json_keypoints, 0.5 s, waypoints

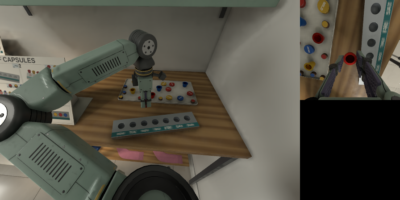R 590 68 893, 1 0 -100, -97 -25 -1, 34. Base. Head 6 45. Camera 237 9 1248, 71 8 -70, 11 -99 0
{"arm": {"points": [588.5, 68.1, 1013.3, 616.4, 74.5, 893.7, 563.7, 61.0, 893.0]}, "base": [0.0, 0.0, 0.000], "head": [0.106, 0.777]}

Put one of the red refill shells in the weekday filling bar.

{"arm": {"points": [506.1, 149.6, 1008.4, 515.7, 151.7, 888.3, 496.3, 147.1, 888.4]}, "base": [-0.1, 0.0, 0.000]}
